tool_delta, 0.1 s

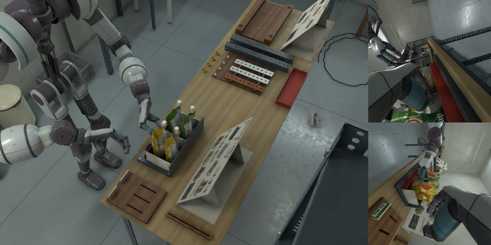R -281 1303 792, 66 52 -54, 64 -1 77, 34, tips 21 31 153, 30 85 154, 5 85 154. L -121 1437 1005, 81 30 -50, 51 8 86, 0, tips 21 -49 153, 27 -67 155, 6 -69 154. Base. Camera 1499, -1 81 59, 100 1 0

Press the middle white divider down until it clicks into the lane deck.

R500500500500500500501t500499500i500499500m500499500 L497500499500500500500t505467484i501523490m500510494 B500500500
